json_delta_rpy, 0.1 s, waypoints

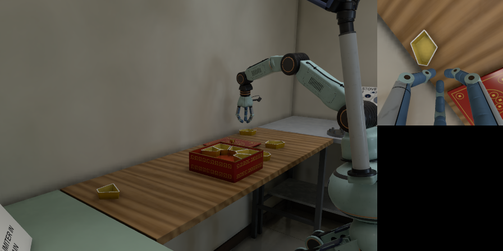R 611 -204 103, 6 -15 -99, -44 88 -16, 20, tips 0 -19 146, 15 9 146, -15 9 147. Base. Camera -379 1378 447, 66 -73 -20, -74 -67 0

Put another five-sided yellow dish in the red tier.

{"arm": {"position": {"x": 11.1, "y": -16.4, "z": -12.4}, "rotation": {"roll": -0.9, "pitch": -0.1, "yaw": -1.0}, "thumb": {"thumb_x": 0.0, "thumb_y": -0.4, "thumb_z": -0.6}, "index": {"index_x": -0.2, "index_y": -0.2, "index_z": 0.1}, "middle": {"middle_x": 1.5, "middle_y": 0.2, "middle_z": -1.0}}, "base": {"forward": 0.0, "left": -0.1, "turn_left": 0.0}}
